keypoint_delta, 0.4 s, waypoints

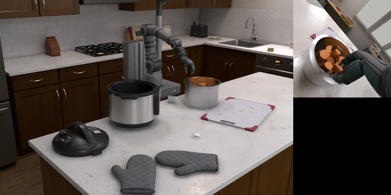R 289 550 2116, 2 100 0, 72 -1 -69, 30, tips 13 18 104, 18 60 105, 3 61 105. Base. Camera 753, 0 33 95, 100 0 0

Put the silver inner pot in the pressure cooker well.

R513483430516494541479505507t500500500i500500500m500500500 B500500500
